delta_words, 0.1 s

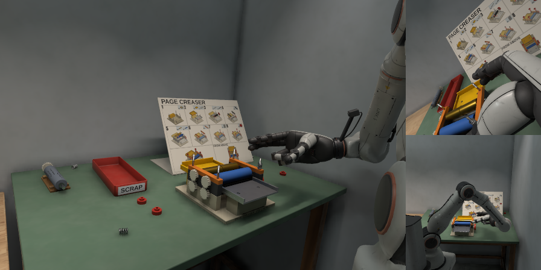R 219 183 737, -88 23 -42, -43 1 90, 136, tips 21 -16 175, 34 149 177, 9 149 178, -14 57 94, -30 55 84. Base. Camera 335, 2 20 98, 100 -8 0

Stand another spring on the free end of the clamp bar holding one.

R right 2 up 1 away 1 tipaway 3 cw 4 tipright 7 close 1t500501500i500499501m500500500r500500500l500500500 B500500500
